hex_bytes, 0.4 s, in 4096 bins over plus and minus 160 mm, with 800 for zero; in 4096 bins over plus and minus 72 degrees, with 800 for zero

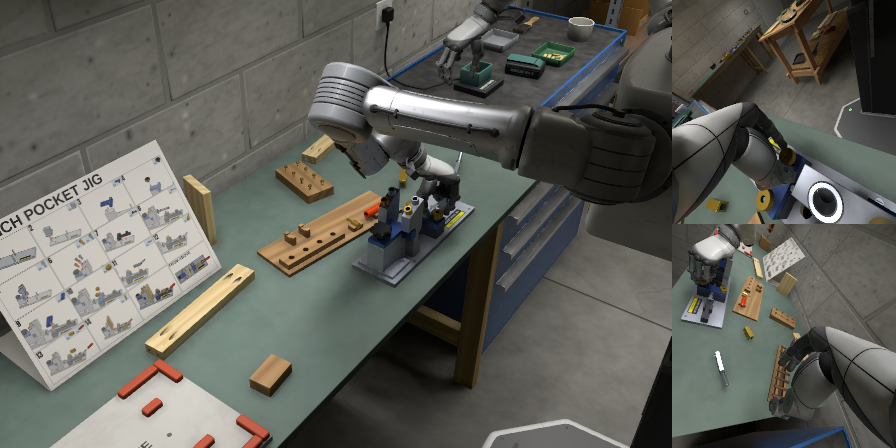R 314 750 1664, 0 100 0, -93 0 -37, 51, tips 13 17 134, 25 85 136, 7 85 135, -11 44 71. L 218 885 1254, -1 100 -1, -94 -1 -34, 17, tips 15 -27 134, 16 -74 135, 7 -48 79, -11 -44 71. Base. Camera 1806, 0 59 81, 100 0 0

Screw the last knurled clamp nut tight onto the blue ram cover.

8008008008008008008168008008008008008008008008008008008008067E27F580580D28ED5F80080080080080080080180981180080880E800800800
